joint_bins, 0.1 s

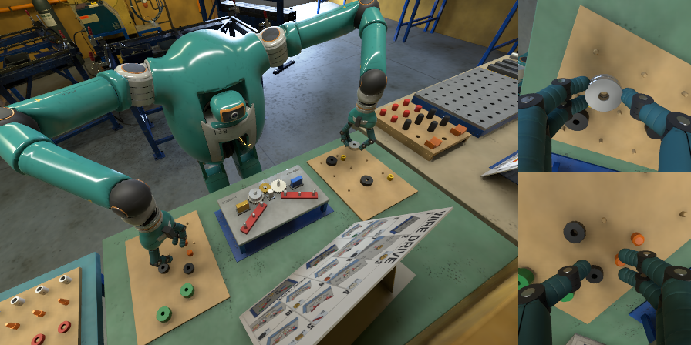R joints 93 78 -92 105 99 -72 -90, 445 -311 66, -1 0 -100, -69 72 0, 29, tips 0 -24 145, 12 22 147, -12 22 147. L joints 84 96 -89 119 -85 69 62, 366 379 59, 1 0 -100, 93 38 1, 31, tips 0 25 145, 12 -23 146, -12 -24 146. Torso joints 483. Base. Camera 809 -193 650, -62 26 -74, 46 89 -7

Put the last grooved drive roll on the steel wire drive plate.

128 128 128 128 128 128 128 58 128 128 128 128 128 128 128 128 128 132 119 133 131 129 134 130 33 128 128 128 128 128 128 128 128 128 128 128 128 128
